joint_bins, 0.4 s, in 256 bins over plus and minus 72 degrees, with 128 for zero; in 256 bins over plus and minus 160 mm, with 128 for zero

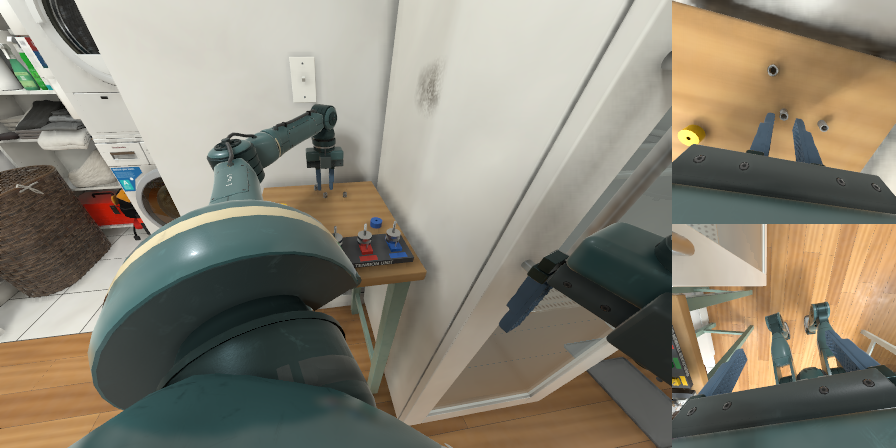R joints 111 5 -77 105 -66 98 -76, 283 56 167, 0 0 -100, 0 -100 0, 110. L joints 72 90 -63 61 85 -98 43, 321 702 44, 0 0 -100, 95 -30 0, 27. Torso joints 255. Base. Head 65 36. Camera 67 79 378, 34 73 -59, 90 -43 0

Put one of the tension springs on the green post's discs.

128 128 128 128 128 128 128 255 123 129 124 129 133 136 129 62 128 128 128 128 128 128
